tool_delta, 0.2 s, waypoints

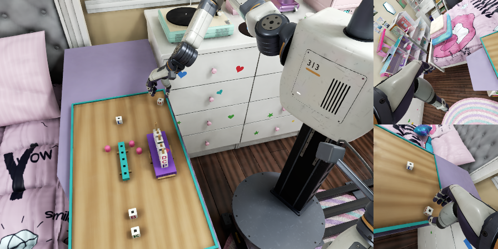R -106 735 887, 0 100 0, -96 0 26, 42, tips 14 18 124, 21 75 126, 4 76 125, -13 75 122, -28 78 109. L 177 453 105, 0 100 0, 77 0 64, 96, tips 15 12 123, 21 -106 124, 4 -106 125, -13 -107 122, -28 -104 102. Base. Camera 1546, 1 72 70, 100 -1 0

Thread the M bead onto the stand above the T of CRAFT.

R499501505500500500501t500500500i500500500m500501500r500500500l500500500 L500500500 B500500500
